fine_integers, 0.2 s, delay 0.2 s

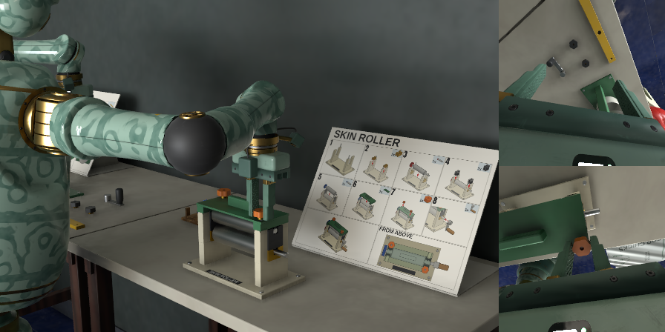R 381 -430 163, 0 0 -100, 2 -100 0, 28. L 400 298 233, 0 -1 -100, -71 70 -1, 110. Base. Camera -495 -1299 547, 68 70 -23, 71 -70 -1
38060,-43036,16298,-31381,-327,-11,2790,39999,29776,23326,12055,-28968,187,11000,0,0,0

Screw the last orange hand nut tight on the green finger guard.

38099,-43039,16354,-28034,14118,-19,0,40023,29792,23308,12053,-28965,188,11000,-2,7,4
